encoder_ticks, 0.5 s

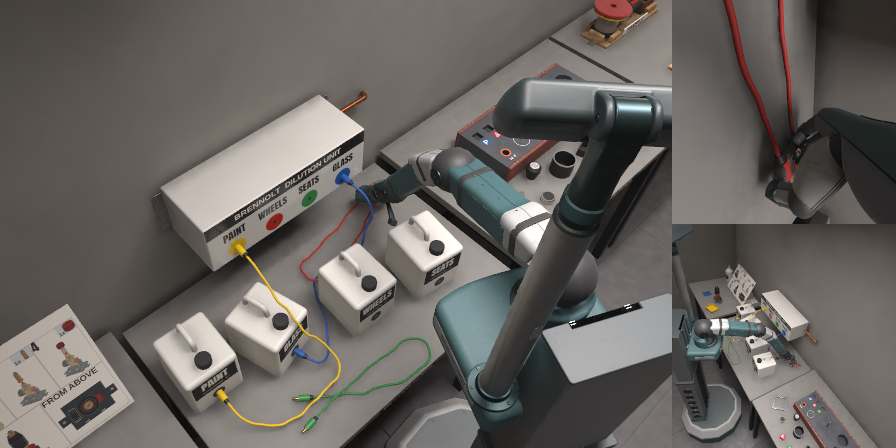R joints -9 94 55 -10 -59, 734 81 4, 36 -47 -81, 59 78 -19, 4, tips 18 33 107, 19 59 107, 6 44 69. Torso joints 824. Base. Camera -395 564 1469, 58 -18 -79, -30 -95 0
1949,3117,2677,1934,1374,4,18,33,107,19,59,107,6,44,69,824,0,0,2048

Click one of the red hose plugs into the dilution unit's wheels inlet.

1944,3068,2743,1926,1370,0,20,56,92,23,39,94,6,44,63,824,0,0,2048
